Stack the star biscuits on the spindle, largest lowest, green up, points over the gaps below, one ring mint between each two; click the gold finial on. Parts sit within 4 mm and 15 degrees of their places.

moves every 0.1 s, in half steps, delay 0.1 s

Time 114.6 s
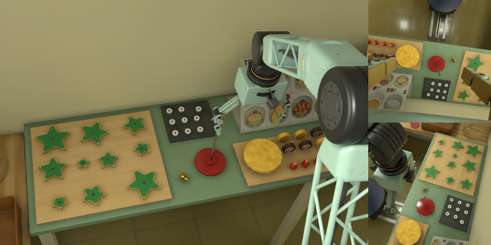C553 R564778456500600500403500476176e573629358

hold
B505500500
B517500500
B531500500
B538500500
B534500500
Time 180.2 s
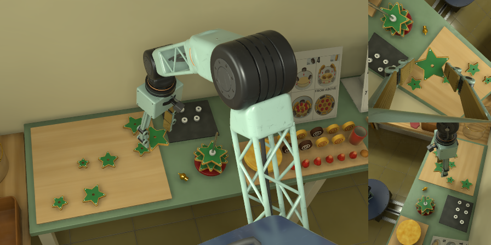C553 R500804467498600501430499429089e540640385

R614474515499490497500
R617484514499492497500
R619492515500494496500
R619500515
R613504514499498494500
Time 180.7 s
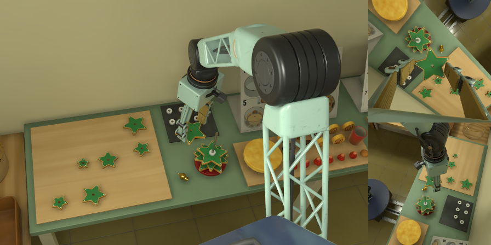C553 R527799470498600500435499424089e553637384

R589502510
R559502508
R528502504
R511502502
hold
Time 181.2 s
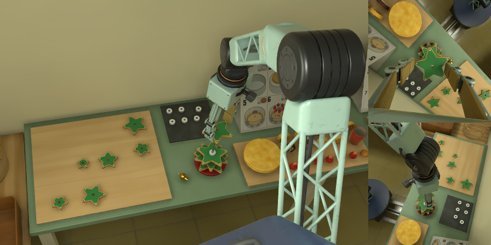C553 R546799472499600500436499423089e562636385

hold
R499508502500498500500
R499518502500496500500
R499528502
R499538502
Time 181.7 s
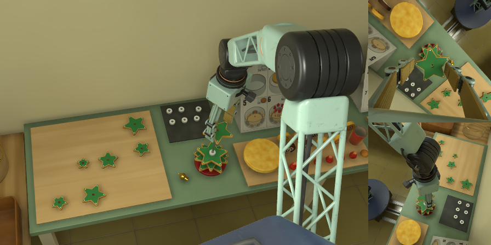C553 R547802472500600500437500422089e561638387

R499554502502500501500
R500572500
R500580500
R500582500
R500578500
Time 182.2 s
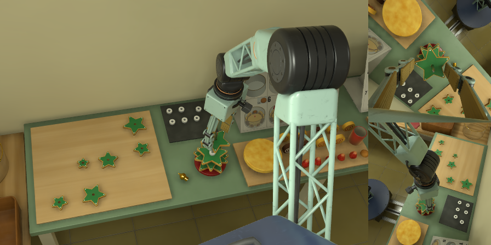C553 R546818473500600500438500422089e560645398

R500572500
R500552500
R500532500
R500512500
hold
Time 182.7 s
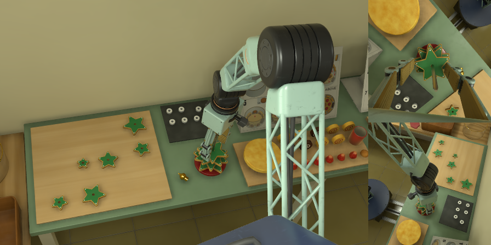C553 R546832472500600500438500422090e558651406

hold
R500502500500500500510
hold
hold
hold
hold
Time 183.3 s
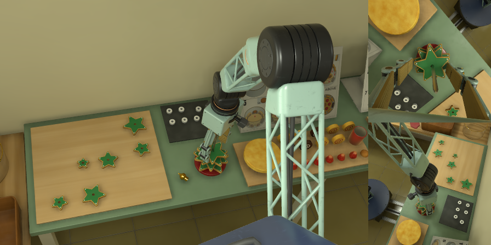C553 R546833472500600500438500422100e558651406

hold
R500498500
hold
R500490500
R499476502
R496470514
R490478537500502500500
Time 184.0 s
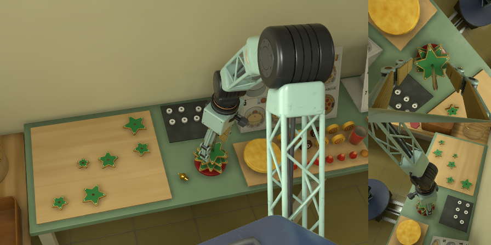C553 R546829473500600501438500422100e559649403

R484498558498512499500
R479510572498526499500
R479516577500536500500
R479518580502538501500
R479518580502538501500
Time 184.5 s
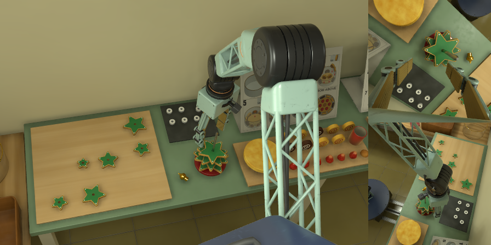C553 R542830489500600499424499436100e556659413

R478516579503538499500
R478516579504540500500
R479516577504538500500
R483516570504534500500
R485514557504528500500
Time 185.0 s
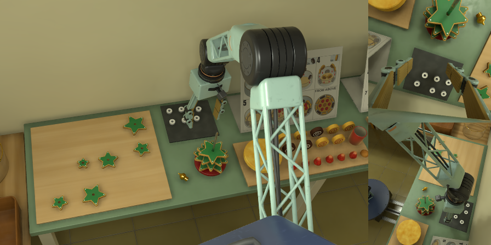C553 R537834509500600498406500465100e553672425

R492508535504518500500
R496502517
hold
hold
hold
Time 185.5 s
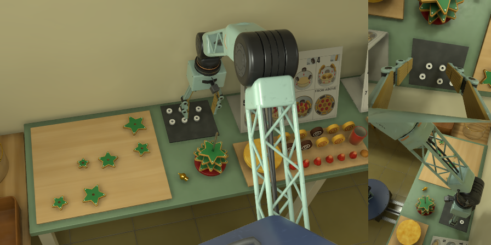C553 R535835516500600499403500476100e552674427

R500506504502500501460
R498514511500500500460
R496520514500500500460
R495520516500500500460
R496520514502500501461
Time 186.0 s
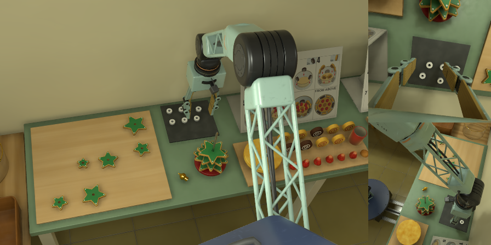C553 R534838518500600500403500476067e551678430

R497524512
R496526509
R497524508
R500524504
R501526503
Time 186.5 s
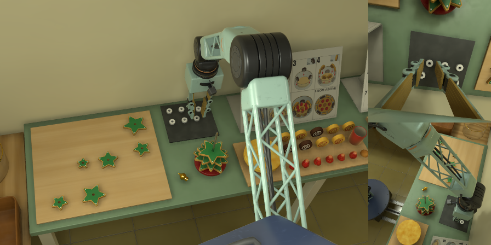C553 R533844520500600500403500476035e551682433

R500524500
R500522500
hold
R500504500
hold
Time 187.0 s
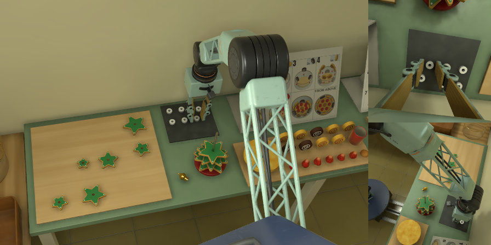C553 R533849520500600500403500476035e551685435

hold
R500500500500500500484
hold
hold
hold
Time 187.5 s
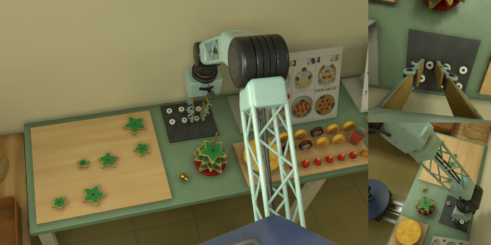C553 R533849520500600500403500476022e551685434

hold
R499500502500500500495
hold
R500500500
R501498498
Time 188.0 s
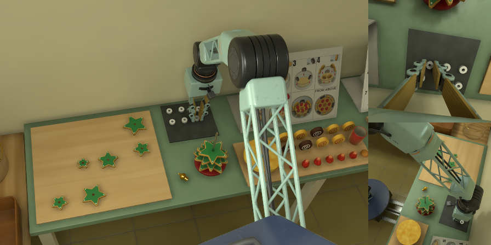C553 R533849521500600500403500476021e550685435

R501482498
R500460496
R505430482
R508412465
R512400453
